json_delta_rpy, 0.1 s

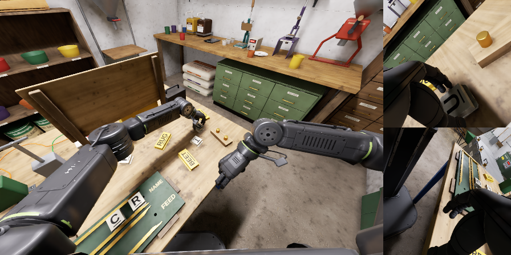R 303 -137 101, 1 0 -100, -51 86 0, 56, tips 13 5 104, 20 74 105, 5 74 105, -8 34 55, -18 33 50. L 637 -60 25, 0 0 -100, -66 75 -1, 49, tips 13 -8 105, 20 -69 105, 5 -69 105, -8 -34 55, -18 -33 50. Base. Camera 134 -4 539, 69 -2 -72, -3 -100 0

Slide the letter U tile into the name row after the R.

{"left": {"position": {"x": 0.0, "y": 0.5, "z": -0.5}, "grip": 0.51, "thumb": {"thumb_x": 0.0, "thumb_y": -1.4, "thumb_z": 0.0}, "index": {"index_x": 0.0, "index_y": 1.9, "index_z": 0.0}, "middle": {"middle_x": 0.0, "middle_y": 1.7, "middle_z": 0.0}}}
